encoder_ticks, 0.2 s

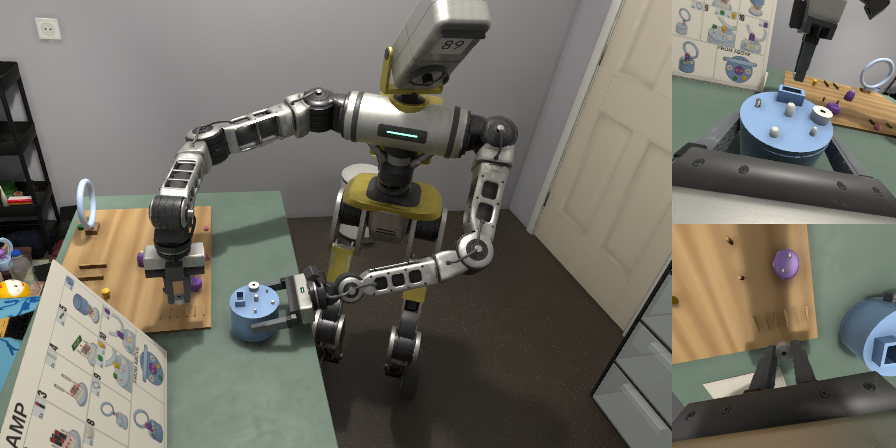R joints 73 50 -71 67 -103 90 -11, 535 -382 81, 1 0 -100, -44 90 -1, 22. L joints 51 1 -84 66 19 -1 -147, 491 -230 49, 40 -89 -20, -91 -41 -1, 103. Torso joints 350. Base. Camera 1208 40 798, -82 -13 -56, -22 97 9
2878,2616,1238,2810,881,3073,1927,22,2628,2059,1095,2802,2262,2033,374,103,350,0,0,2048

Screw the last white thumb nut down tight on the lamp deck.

2895,2610,1228,2854,889,3090,1718,14,2627,2059,1096,2802,2262,2033,374,95,350,0,0,2048
